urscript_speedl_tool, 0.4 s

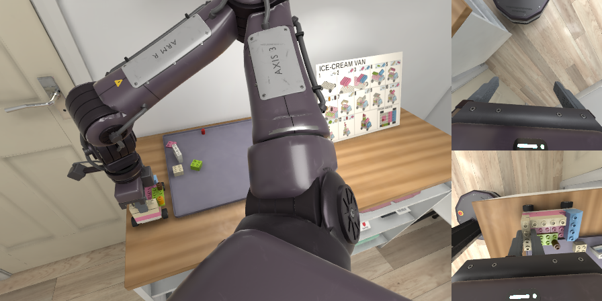R -206 453 286, 0 100 0, -30 0 95, 14. L -441 405 41, 0 100 0, -45 0 -89, 110. Base. Head -63 43. Camera 545, 0 68 73, 100 0 0

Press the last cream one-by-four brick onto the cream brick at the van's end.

speedl(in_tool([-0.001, -0.002, 0.016, 0.00, 0.00, 0.00]), a=5) # right
rq_move(254) # right
speedl(in_tool([0.000, 0.000, 0.000, 0.00, 0.00, 0.00]), a=5) # left
rq_move(0) # left
set_base([0.000, 0.000, 0.000])
set_head([0.00, 0.00])
